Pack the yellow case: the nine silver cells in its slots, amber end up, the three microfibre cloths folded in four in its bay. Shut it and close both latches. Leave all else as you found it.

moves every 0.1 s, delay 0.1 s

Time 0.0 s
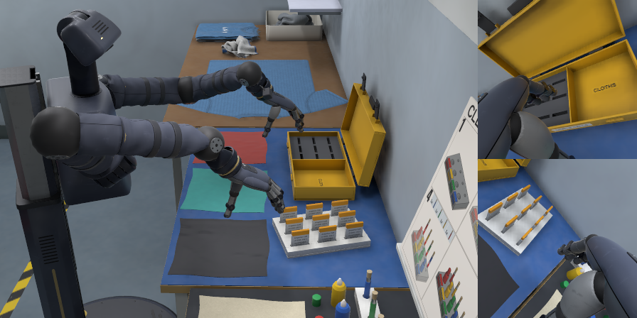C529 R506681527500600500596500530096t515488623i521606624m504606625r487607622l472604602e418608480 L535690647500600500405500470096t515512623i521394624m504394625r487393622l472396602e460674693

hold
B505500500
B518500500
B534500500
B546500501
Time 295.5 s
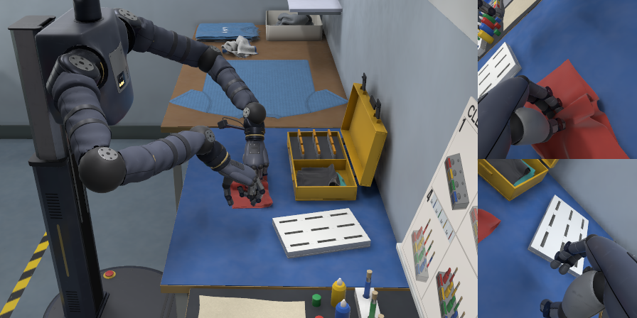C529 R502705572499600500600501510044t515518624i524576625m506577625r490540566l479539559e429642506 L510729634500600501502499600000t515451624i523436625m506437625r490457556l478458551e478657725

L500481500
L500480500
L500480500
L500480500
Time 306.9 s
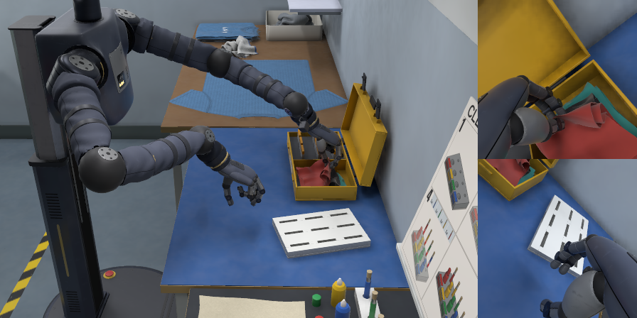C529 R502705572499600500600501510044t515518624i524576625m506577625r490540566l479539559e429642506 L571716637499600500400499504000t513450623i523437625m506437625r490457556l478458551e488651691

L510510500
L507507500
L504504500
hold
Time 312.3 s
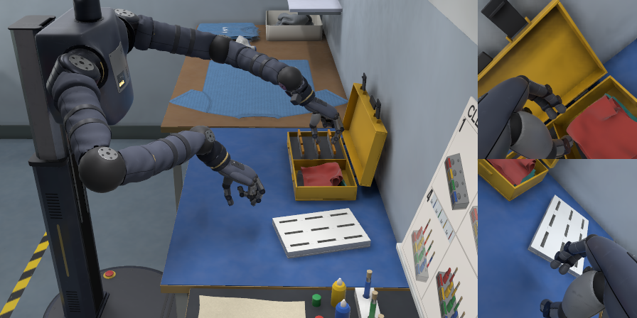C529 R501705572499600500600501510044t515518624i524576625m506577625r490540566l479539559e429642506 L565693644508600498402508515031t515476624i524430625m506430625r490460566l478461559e488644713

L473483517499508496500e486493541
L476485516499507496500
L479487514500507496500
L483490510500506497500
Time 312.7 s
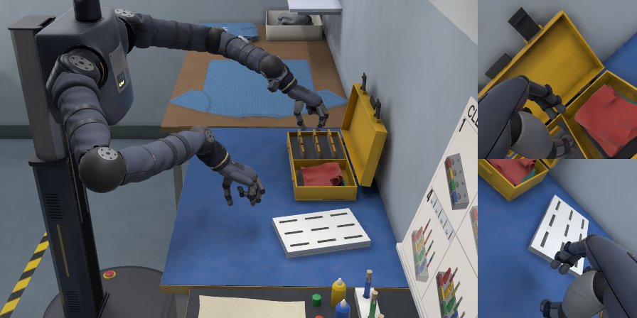C529 R501705572499600500600501510044t515518624i524576625m506577625r490540566l479539559e429642506 L555687651515599496405515526031t515476624i524430625m506430625r490460566l478461559e482641729

L488493507499504498500
L494496504
hold
hold
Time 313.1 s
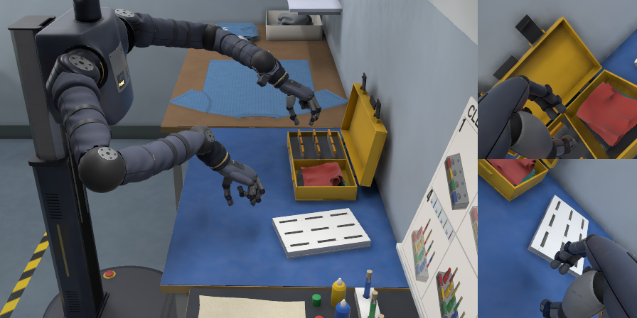C529 R501705572499600500600501510044t515518624i524576625m506577625r490540566l479539559e429642506 L552685653517598494406518529031t515476624i524430625m506430625r490460566l478461559e480641733

hold
B504500500
B517500500
B531500500
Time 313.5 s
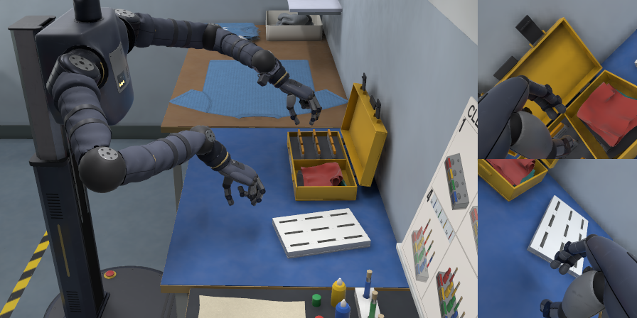C529 R505704572500600500600500510044t515518624i524576625m506577625r490540566l479539559e432642506 L555683653517598494406518529031t515476624i524430625m506430625r490460566l478461559e483641733

B539500500
R505503499 B537500500
B526500500
R496497500500500499500 L495497500
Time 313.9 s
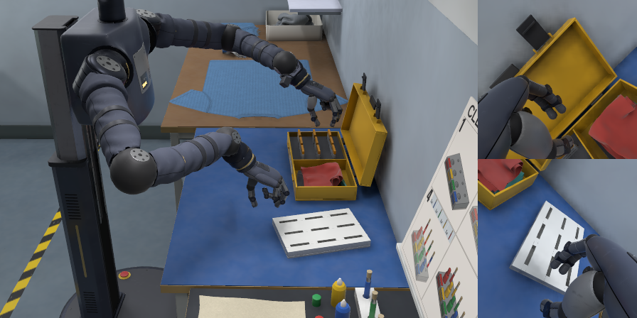C529 R521706570499600500599501510044t515518624i524576625m506577625r490540566l479539559e446642504 L572686651515599494406516529031t515476624i524430625m506430625r490460566l478461559e497641731

hold
hold
hold
hold
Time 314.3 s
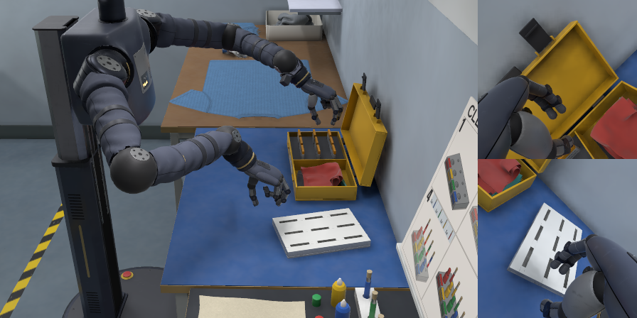C529 R517704570501600500600500510044t515518624i524576625m506577625r490540566l479539559e446642504 L568684651517598494406518529031t515476624i524430625m506430625r490460566l478461559e497641731

hold
hold
hold
hold
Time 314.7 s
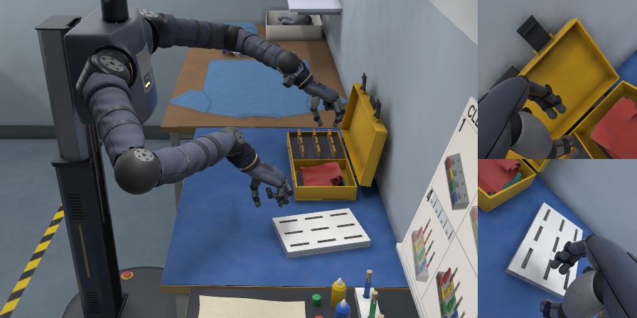C529 R519705570500600500600500510044t515518624i524576625m506577625r490540566l479539559e446642504 L570685651516599494406517529031t515476624i524430625m506430625r490460566l478461559e497641731

hold
Li500499500
Lt500506502i499492502m499507496
Lt500518502i497479502m499518482
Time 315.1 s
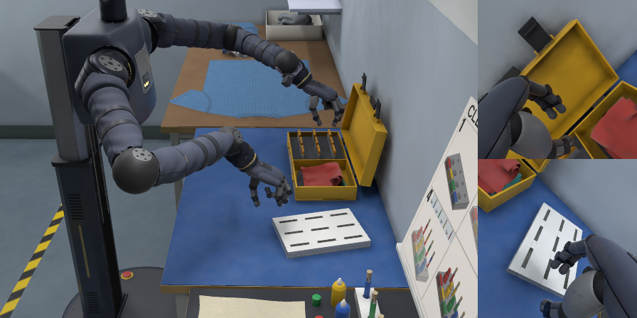C529 R519705570500600500600500510044t515518624i524576625m506577625r490540566l479539559e446642504 L570685651516599494406517529032t515477625i524428626m506432624r490460566l478461559e497641731

Lt500528500i494472500m500526462
Lt500529497i495475497m501519460
Lt500520497i494484496m501505472
Lm501501488
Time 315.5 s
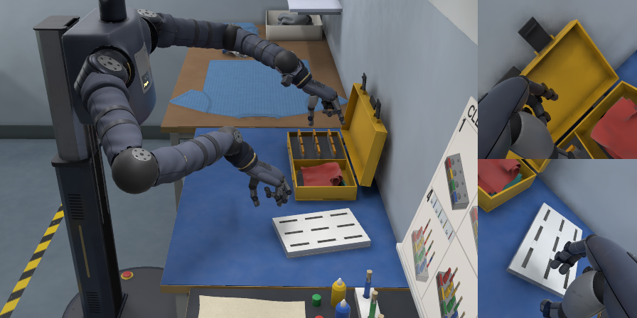C529 R519705570500600500600500510044t515518624i524576625m506577625r490540566l479539559e446642504 L570685651516599494406517529070t515511623i517396624m506456579r490460566l478461559e497641731

Lm500500494
Lm500501496
hold
hold
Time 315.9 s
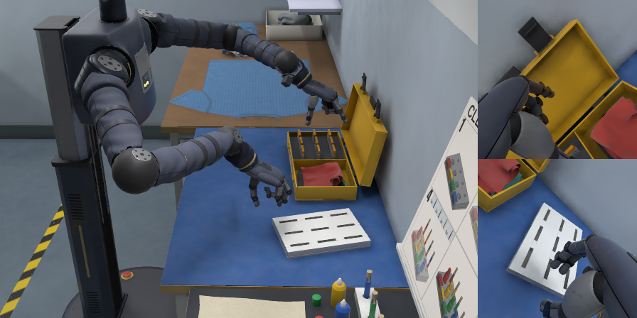C529 R519705570500600500600500510044t515518624i524576625m506577625r490540566l479539559e446642504 L570685651516598494406517529071t515512623i515395624m506457575r490460566l478461559e497641731

L501498501502502499500t500496501i500507501
L502496501503504498500
L502494502505507497500t500494501i500505501
L503493503507509496500t500494501i500505501m500500499
L504490503508510496500t500497500i500500501
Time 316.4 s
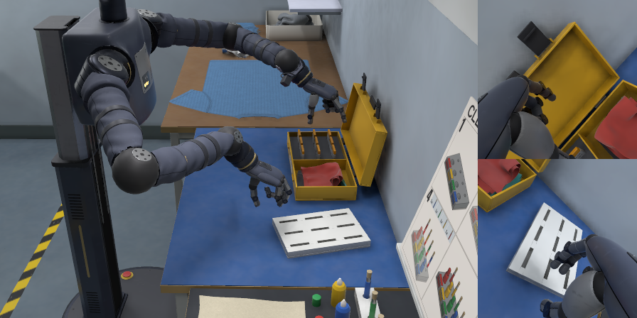C529 R519705570500600500600500510044t515518624i524576625m506577625r490540566l479539559e446642504 L571683652520598499409519537063t515507624i515401625m506457575r490460566l478461559e498639732

L505489503509511495500
L505490504509512494500
L505489504509512494500m500500501
L504489504510512495500
